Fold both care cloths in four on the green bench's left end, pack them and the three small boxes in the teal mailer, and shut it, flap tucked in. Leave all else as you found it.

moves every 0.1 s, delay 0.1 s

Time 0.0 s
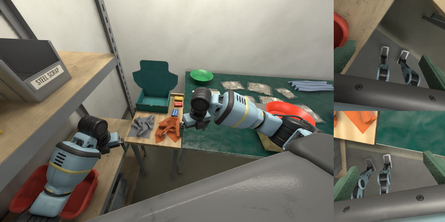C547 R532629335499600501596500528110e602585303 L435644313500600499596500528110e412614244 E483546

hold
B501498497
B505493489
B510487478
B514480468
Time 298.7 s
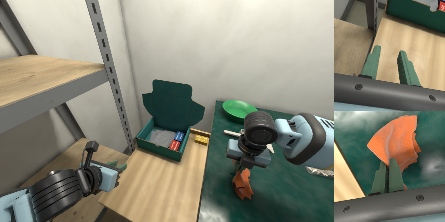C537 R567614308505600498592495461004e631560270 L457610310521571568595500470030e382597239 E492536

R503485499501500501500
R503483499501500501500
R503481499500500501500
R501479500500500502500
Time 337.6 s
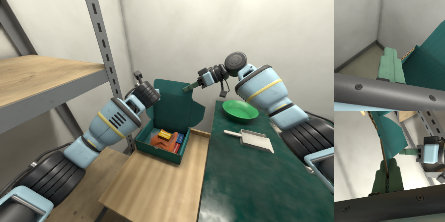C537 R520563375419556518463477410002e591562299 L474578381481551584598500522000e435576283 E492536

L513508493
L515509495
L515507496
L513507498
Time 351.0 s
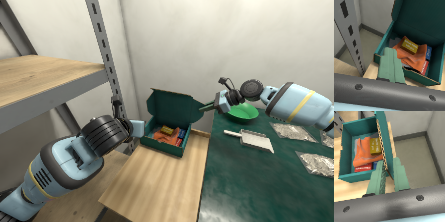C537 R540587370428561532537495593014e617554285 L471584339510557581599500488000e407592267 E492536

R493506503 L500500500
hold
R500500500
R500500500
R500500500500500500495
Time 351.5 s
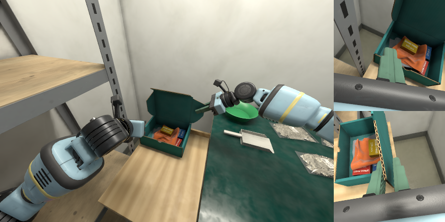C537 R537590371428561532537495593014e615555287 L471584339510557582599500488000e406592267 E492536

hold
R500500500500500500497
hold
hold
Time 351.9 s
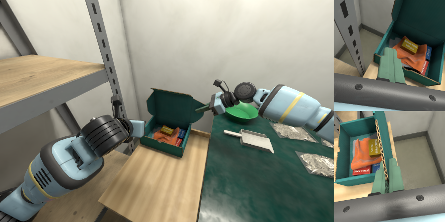C537 R537590371428561532537495593003e615555287 L471584339510557582599500488000e407592267 E492536

hold
R500500500501502500497
R500500499501505500500
R500500499501509500500
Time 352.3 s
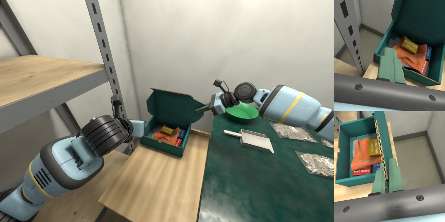C537 R537590371428561533539495592003e616555286 L471584339510557581599500488000e407592267 E492536

R499500499500512500504
R499500498500514500500e508486494
R499501497501516500500
R499501497501516500500
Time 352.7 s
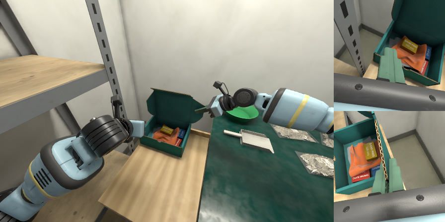C537 R536590370437560549558495581003e620550283 L471584339510557582599500488000e407592267 E492536

R498501498500516500500
R498501498499517500500
R498501498500517500500
R497501498500517500500
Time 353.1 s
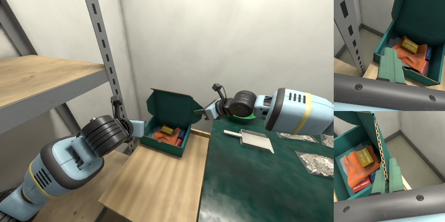C537 R535590368448559561574495567003e620547283 L471584339510557581599500488000e406592267 E492536

R497501499500517500500
R497501499500517500500
R496501499500517501500e489504509
R496501500500517501500e488502510
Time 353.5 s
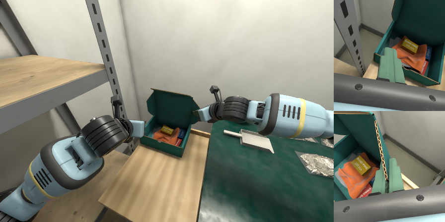C537 R534590367464558573588496546003e618549285 L471584339510557581599500488000e406592267 E492536

R496501500500517500500
R496501500500517500500
R496501500500516500500
R496500500500516500500
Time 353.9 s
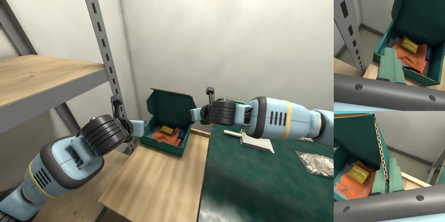C537 R532589367485558580598497520003e610551291 L471584339510557582599500488000e407592267 E492536

R496500500500516500500
R496500500500517500500
R496500500501517501500e474500513
R496500501501516500500
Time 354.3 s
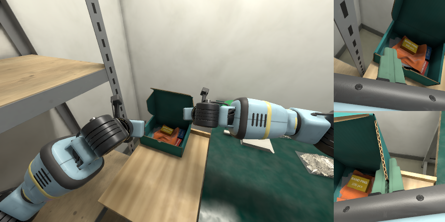C537 R530590366505557582600499494003e600552296 L471584339510557582599500488000e407592267 E492536

R496500501500516500500
R497501502500516501500
R496501502500516501500
R496500502501516500500
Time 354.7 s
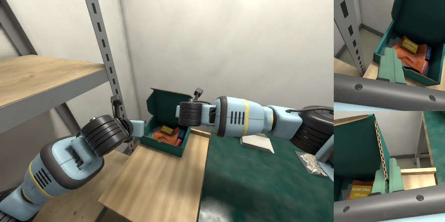C537 R529590367525558578595500470003e589554301 L471584339510557582599500488000e407592267 E492536

R496500502501516500500e472500507
R497500502500515500500e476499505
R497500502501512500500
R498500501501509500500
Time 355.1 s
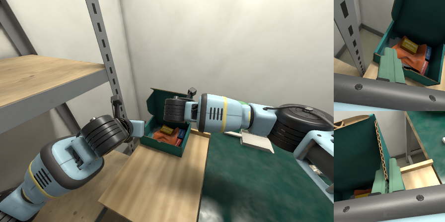C537 R527590368541558571586501449003e578554303 L471584339510557581599500488000e407592267 E492536

R499500501500506500500
hold
hold
R500501499502499499500
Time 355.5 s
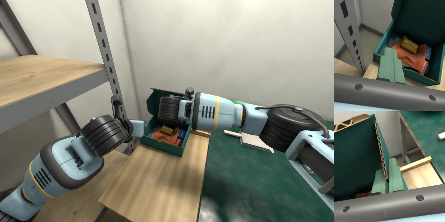C537 R527590368544558569584501445003e575554303 L471584339510557581599500488000e407592267 E492536

R499501498503498498500
R499502496505497497500
R499502495506496497500
R500503494506495496500
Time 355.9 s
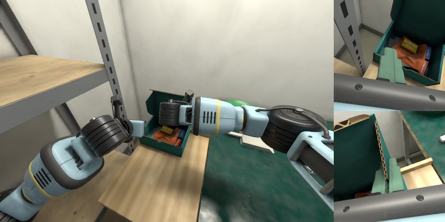C537 R526590366543552574586502448003e576555303 L471584339510557581599500488000e407592267 E492536

R500503494506495496500
R499503494507495496500
R499503495506496496500
R499504495506497496500
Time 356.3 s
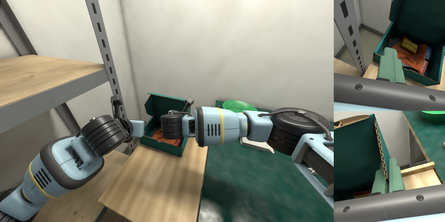C537 R526592363539541582590502457003e579557303 L471584339510557582599500488000e406592267 E492536

R499504495507498496500e499500500
R499504495507499497500
R499504496506500497500
R499504497505500498500
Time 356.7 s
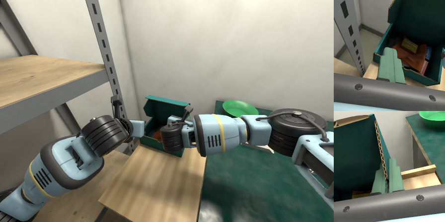C537 R525593361538532587591502459003e579557303 L471584339510557582599500488000e407592267 E492536

R500503498504500498500
R500502499
hold
hold
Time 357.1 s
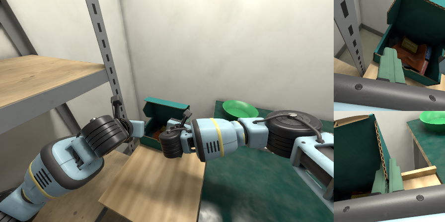C537 R525594360539527588591502459003e578559303 L471584339510557581599500488000e407592267 E492536

R500502499502501499500
R499503498504501499500
R499504498504501498500
R499504498504500498500
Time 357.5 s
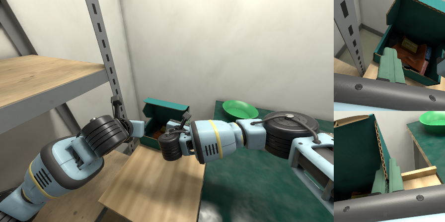C537 R525594360539524589591502459003e577559303 L471584339510557582599500488000e407592267 E492536

R500504498504500498500
R500504498504500498500
R500503498
hold
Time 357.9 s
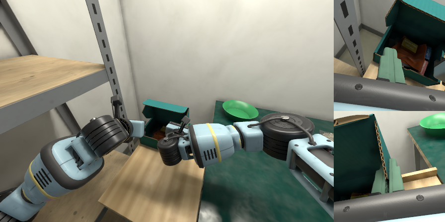C537 R524595359540518590591503459003e576561303 L471584339510557582599500488000e407592267 E492536

hold
R500502500499501500500
R501500502496501501500
R502499504494500502500
R502498504493500503500
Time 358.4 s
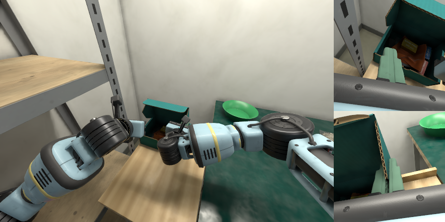C537 R525594359540521589591502459003e577560303 L471584339510557582599500488000e407592267 E492536

R502498504494500503500
R502499504494500502500
R503500502
R504501500e503497500
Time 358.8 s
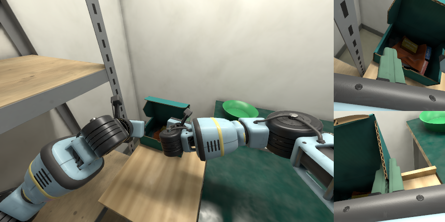C537 R525593361538530588591502459003e578559303 L471584339510557582599500488000e407592267 E492536

R506502498e504497500
R509502497
R510502497
R510501497499502500500
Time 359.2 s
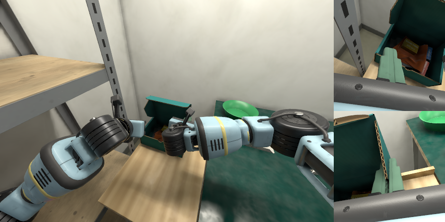C537 R527593360538530588592502460003e581557302 L471584339510557581599500488000e407592267 E492536

R511501497
R510502497
R510502497
R510502497
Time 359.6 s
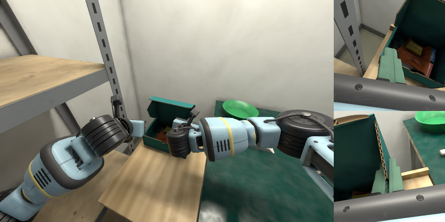C537 R531593358538530587591502459003e585558301 L471584339510557582599500488000e407592267 E492536

R510502497
R510502497
R508502498
R506502499
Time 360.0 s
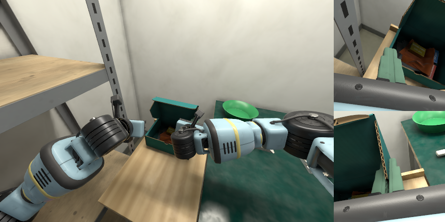C537 R534593357538530587591502459003e588558300 L471584339510557582599500488000e407592267 E492536

hold
hold
hold
L501502503501500500500
L502503507502500500500
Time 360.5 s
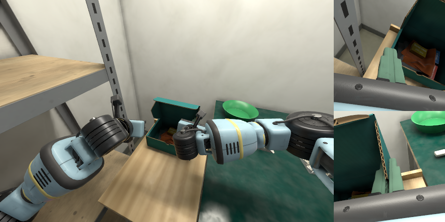C537 R535593357538530587591502459003e589558300 L471584339510557582599500488000e407592267 E492536

L503505511503499500500
L504507514505499500500
L505508517507498499500
L506508519507498499500
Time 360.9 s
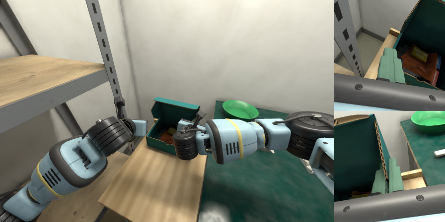C537 R535593357538530587591502459003e589558300 L473587345509552585599500489000e409595266 E492536

L505508520507498500500e506504500
L504508520508498500500e505503500
L504508520508498499500
L505508519507498499500
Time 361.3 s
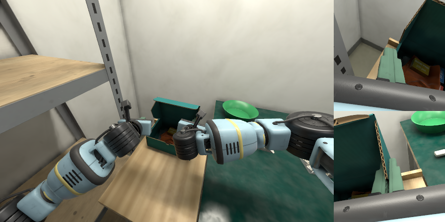C537 R535593357538530587591502459003e589558300 L475590354506541591600501493000e412596266 E492536

L504507520507499500500
L504507520507499500500
L504507520506498499500
L503507520504499499500
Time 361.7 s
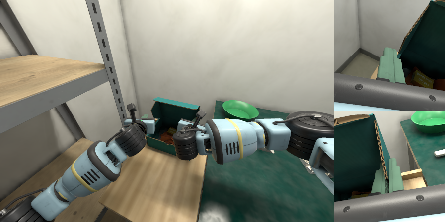C537 R535593357538530587591502459003e589558300 L477593363504532595600500495000e417599267 E492536

L502506519502500500500
L501505517
L501503512
L501502508e502495504
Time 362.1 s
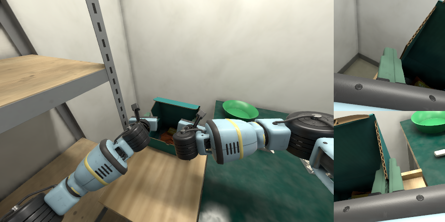C537 R535593357538530587591502459003e589558300 L477596370504529596600500496000e420598268 E492536

hold
hold
L500501500
hold
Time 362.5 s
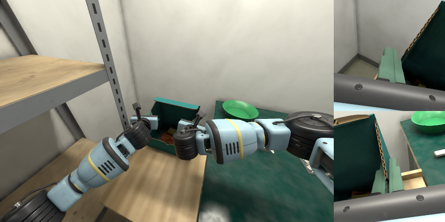C537 R535593357538530587591502459003e589558300 L478596372504529596600500496000e420597269 E492536

hold
L503500499
L507500498
L509500498
L509500498
L508500498
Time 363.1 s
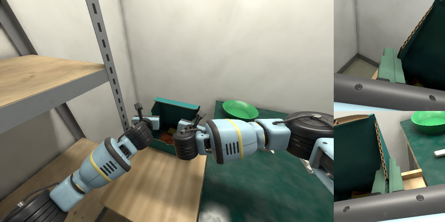C537 R535593357538530587591502459003e589558300 L480596371504529596600500496000e422597269 E492536

L507500498
L505500499
L504500499
hold
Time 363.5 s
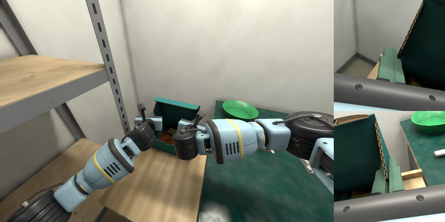C537 R535593357538530587591502459003e589558300 L483596370504529596600500496000e424598269 E492536

hold
hold
R502502500500501499500 L501501500
R502503499501501499500 L501502499
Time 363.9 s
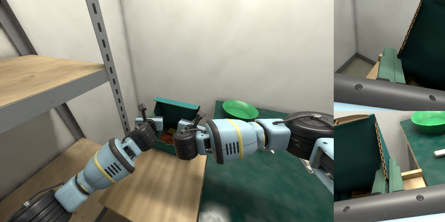C537 R535593357538530588591502459003e589558300 L483596370504529596600500496000e424598269 E492536

R501503498502501499500 L500503498
R501504497503501498500 L499504497
R500505497504501498500e494501502 L499505497
R500505497504501498500 L499505497
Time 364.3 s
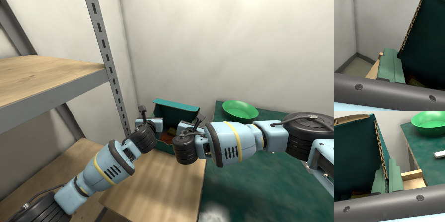C537 R535594356539524589591503459003e587558301 L483598369504529596600500496000e424599268 E492536

R500505497504501498500 L499505497
R500505497504501498500 L499505497
hold
hold
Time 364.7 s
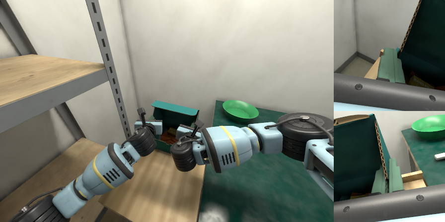C537 R535595354539517590591503460003e586559301 L482599367504529596600500496000e423600267 E492536

hold
R501503499501501499500 L499503499
R500505498504501498500 L499505498
R500505497504501498500 L499506497
